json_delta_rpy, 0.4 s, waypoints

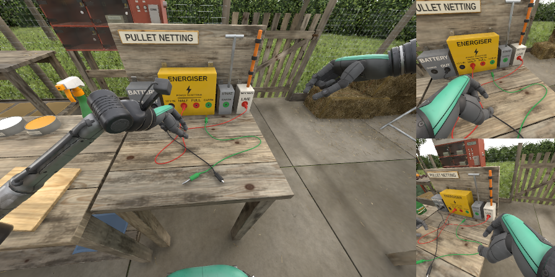R 523 -334 248, -3 65 -76, 100 4 0, 11, tips 15 28 124, 15 66 126, 7 43 74, -10 40 66, -21 39 60. L 524 33 123, 5 -56 -83, -100 -6 -1, 12, tips 15 -28 124, 15 -66 125, 6 -43 74, -10 -40 66, -21 -39 60. Base. Head -5 32. Camera 182 -8 420, 71 -7 -70, -9 -100 2

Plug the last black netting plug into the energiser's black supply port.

{"right": {"position": {"x": 0.0, "y": -0.1, "z": -0.1}, "grip": 0.11, "thumb": {"thumb_x": 0.1, "thumb_y": 0.0, "thumb_z": 0.0}, "index": {"index_x": -0.1, "index_y": 0.0, "index_z": -0.7}, "middle": {"middle_x": 0.0, "middle_y": -0.1, "middle_z": 0.0}, "ring": {"ring_x": -0.1, "ring_y": 0.0, "ring_z": -0.4}, "little": {"little_x": -0.4, "little_y": 0.7, "little_z": -0.1}}, "left": {"position": {"x": -47.5, "y": -51.5, "z": -11.4}, "rotation": {"roll": 0.3, "pitch": 0.4, "yaw": -25.8}, "grip": 0.13, "thumb": {"thumb_x": 0.2, "thumb_y": -0.2, "thumb_z": 0.0}, "index": {"index_x": -0.1, "index_y": 0.4, "index_z": -0.1}, "middle": {"middle_x": 0.0, "middle_y": 0.1, "middle_z": 0.1}, "ring": {"ring_x": 0.0, "ring_y": 0.0, "ring_z": -0.4}, "little": {"little_x": 0.3, "little_y": 0.1, "little_z": 0.1}}, "base": {"forward": -0.1, "left": 0.0, "turn_left": 0.0}}
